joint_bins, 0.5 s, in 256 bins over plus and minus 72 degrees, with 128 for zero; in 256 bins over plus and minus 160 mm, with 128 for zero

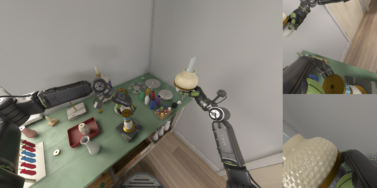R joints 8 27 7 110 -126 37 -116, 563 -253 291, 56 82 -11, 83 -56 0, 72, tips 14 5 124, 23 91 126, 6 93 125, -10 43 56, -22 41 51. L joints 82 47 -88 104 105 -56 -36, 436 92 208, -1 -1 -100, -5 100 -1, 51, tips 15 -12 124, 24 -78 126, 7 -77 125, -10 -43 56, -22 -42 51. Torso joints 451. Base. Head 1 43. Camera 107 0 665, 73 1 -68, 1 -100 0

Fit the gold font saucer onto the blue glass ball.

128 128 128 128 128 128 128 150 128 128 128 128 128 128 128 128 128 128 128 128 128 128 128 127 128 128 128 127 129 127 96 128 128 128 128 128 128 128 128 128 128 128 128 128 128 128 128 128 128 128 128 128
